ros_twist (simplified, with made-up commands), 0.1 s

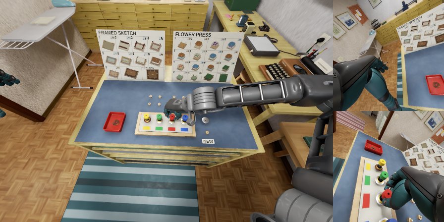R 460 -167 942, 0 0 -100, 84 54 0, 19, tips 15 29 124, 24 63 125, 6 63 125, -10 40 61. L 560 272 1213, 0 0 -100, -100 0 0, 96, tips 15 12 123, 21 -106 124, 4 -106 125, -13 -107 122. Base. Head -24 58. Camera 223 -28 1431, 49 -22 -85, -41 -91 0

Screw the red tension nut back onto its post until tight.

right_twist: {linear: {x: 0.007, y: 0.003, z: 0.005}, angular: {x: 0.00, y: 0.00, z: -1.67}}
right_gripper: {position: 0.005}
right_thumb: {thumb_x: 0.000, thumb_y: 0.000, thumb_z: 0.000}
right_index: {index_x: 0.000, index_y: 0.000, index_z: 0.000}
right_middle: {middle_x: 0.000, middle_y: 0.000, middle_z: 0.000}
right_ring: {ring_x: 0.000, ring_y: 0.000, ring_z: 0.000}
left_twist: {linear: {x: 0.000, y: 0.000, z: 0.000}, angular: {x: 0.00, y: 0.00, z: 0.00}}
left_gripper: {position: 0.096}
left_thumb: {thumb_x: 0.000, thumb_y: 0.000, thumb_z: 0.000}
left_index: {index_x: 0.000, index_y: 0.000, index_z: 0.000}
left_middle: {middle_x: 0.000, middle_y: 0.000, middle_z: 0.000}
left_ring: {ring_x: 0.000, ring_y: 0.000, ring_z: 0.000}
cmd_vel: {linear: {x: 0.000, y: 0.000}, angular: {z: 0.00}}
head: {pan: 0.00, tilt: 0.00}
